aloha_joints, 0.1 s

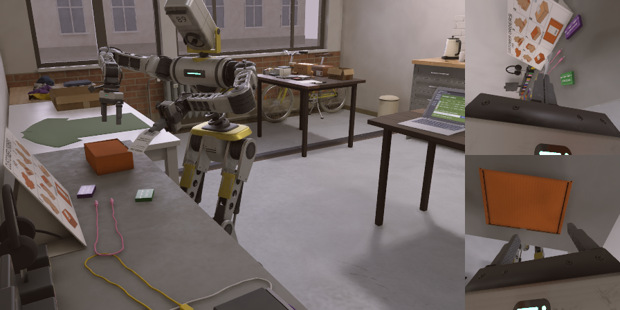R joints 122 67 -121 129 -88 78 -116, 366 -261 173, 14 0 -99, -9 -100 -1, 95. L joints 79 34 -102 133 3 -99 10, 460 88 194, 94 0 -34, -34 0 -94, 0. Torso joints 402. Base. Camera 1451 1148 563, -77 -55 -31, -58 82 -2
[1.387, 0.590, -1.778, 2.329, 0.045, -1.721, 0.179, 0.00, 2.128, 1.177, -2.107, 2.245, -1.542, 1.357, -2.032, 0.86, 0.402, 0.000, 0.000, 0.000]

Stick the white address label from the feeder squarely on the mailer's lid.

[1.387, 0.593, -1.779, 2.330, 0.044, -1.718, 0.179, 0.00, 2.128, 1.174, -2.107, 2.244, -1.541, 1.358, -2.030, 0.86, 0.402, -0.008, 0.000, -0.082]
